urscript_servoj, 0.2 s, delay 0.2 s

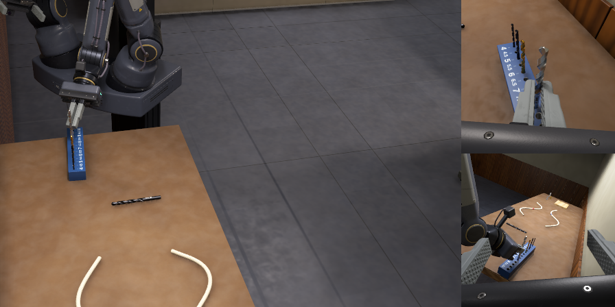R joints -14 -17 -11 141 85 50 30, 319 -51 310, 44 89 -7, 83 -38 40, 110. L joints -50 32 -40 142 40 -45 168, 446 213 90, 81 28 -51, 32 -95 -1, 7. Torso joints 487. Camera 1645 1285 1158, -73 -34 -59, -47 88 7
servoj([-0.2493, -0.2980, -0.1926, 2.4673, 1.4912, 0.8710, 0.5161]) # right
rq_move(0) # right
servoj([-0.8703, 0.5647, -0.6968, 2.4849, 0.6973, -0.7900, 2.9301]) # left
rq_move(239) # left
set_torso([0.487])

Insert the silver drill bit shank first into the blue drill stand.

servoj([-0.8439, 0.5840, -0.6785, 2.4847, 0.6777, -0.8050, 2.9547]) # left
rq_move(255) # left
